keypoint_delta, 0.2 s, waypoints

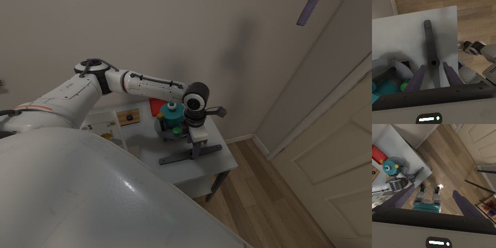R 237 28 206, 0 100 0, 82 0 -57, 128. L 28 458 277, 0 100 0, 26 0 -97, 60. Base. Head 35 48. Camera 1363, 0 74 67, 100 0 0

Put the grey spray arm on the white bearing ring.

R500500500 L500509500501501500501501500 B500500500 E500500
